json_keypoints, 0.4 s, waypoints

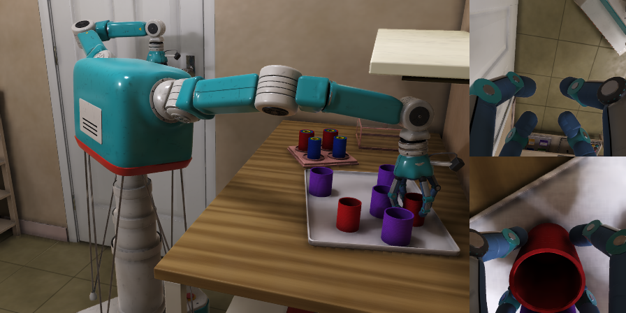R 337 -799 42, 6 -14 -99, -89 45 -12, 49, tips 0 -31 123, 32 0 123, 0 31 123, -31 0 123. L 302 385 161, -1 0 -100, 0 -100 0, 31, tips 0 23 123, 22 0 123, 0 -22 123, -22 0 123. Base. Camera -526 -1283 474, 56 76 -33, 81 -59 1
{"right": {"points": [329.4, -782.3, 160.9, 367.4, -814.2, 46.4, 306.6, -783.5, 38.2], "thumb": [0.0, -30.8, 122.8], "index": [32.1, 0.0, 122.6], "middle": [0.0, 31.2, 123.0], "ring": [-31.4, 0.0, 122.8]}, "left": {"points": [302.8, 384.4, 281.3, 302.0, 359.0, 161.2, 302.1, 410.4, 161.3], "thumb": [0.0, 22.6, 122.9], "index": [22.2, 0.0, 122.9], "middle": [0.0, -22.2, 122.9], "ring": [-22.2, 0.0, 122.9]}, "base": [0.0, 0.0, 0.000]}

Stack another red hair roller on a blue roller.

{"right": {"points": [328.6, -782.8, 185.0, 358.9, -810.6, 69.5, 314.0, -788.3, 63.3], "thumb": [0.0, -24.8, 121.2], "index": [23.5, 0.0, 120.5], "middle": [0.0, 21.8, 120.7], "ring": [-22.7, 0.0, 120.7]}, "left": {"points": [301.8, 384.8, 281.1, 301.7, 358.2, 161.2, 301.8, 411.1, 161.1], "thumb": [0.0, 22.5, 123.3], "index": [23.0, 0.0, 122.7], "middle": [0.0, -23.0, 122.7], "ring": [-23.0, 0.0, 122.7]}, "base": [-0.2, 0.0, 0.000]}
